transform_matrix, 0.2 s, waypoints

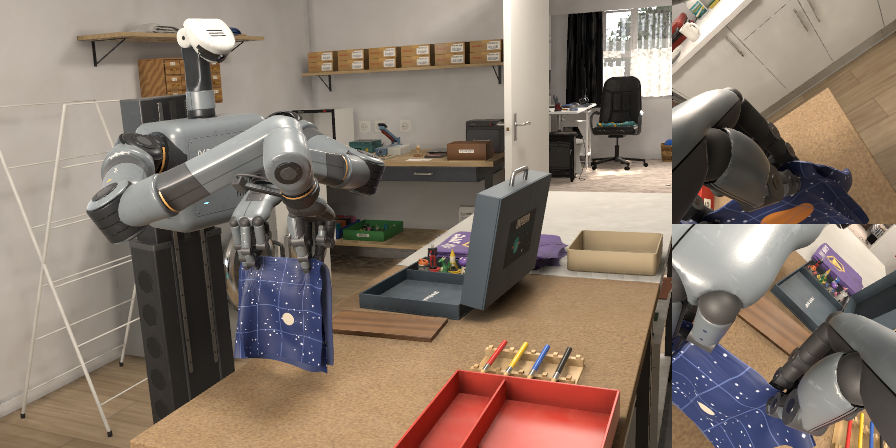R 576 -228 226, -1 -1 -100, -37 93 -1, 0, tips 17 37 123, 24 52 125, 6 49 123, -14 43 56. L 472 -270 226, 0 1 -100, -38 92 1, 0, tips 15 -36 124, 24 -52 125, 6 -52 125, -14 -43 56. Base. Camera 1494 -1130 546, -67 71 -19, 73 68 -5
right matrix: -0.929 -0.370 -0.008 0.576 -0.370 0.929 -0.010 -0.228 0.011 -0.007 -1.000 0.226; gripper: 0.000; thumb: 0.017 0.037 0.123; index: 0.024 0.052 0.125; middle: 0.006 0.049 0.123; ring: -0.014 0.043 0.056
left matrix: -0.925 -0.381 0.003 0.472 -0.381 0.925 0.008 -0.270 -0.006 0.006 -1.000 0.226; gripper: 0.000; thumb: 0.015 -0.036 0.124; index: 0.024 -0.052 0.125; middle: 0.006 -0.052 0.125; ring: -0.014 -0.043 0.056
base: 0.000 0.000 0.000

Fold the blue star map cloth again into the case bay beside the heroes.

right matrix: -0.929 -0.370 -0.007 0.576 -0.370 0.929 -0.010 -0.228 0.010 -0.007 -1.000 0.226; thumb: 0.021 0.070 0.108; index: 0.022 0.032 0.116; middle: 0.006 0.036 0.115; ring: -0.013 0.042 0.056
left matrix: -0.925 -0.381 0.002 0.471 -0.381 0.925 0.007 -0.270 -0.005 0.005 -1.000 0.226; thumb: 0.021 -0.070 0.108; index: 0.023 -0.034 0.117; middle: 0.006 -0.037 0.116; ring: -0.013 -0.042 0.056
base: -0.002 0.000 0.008
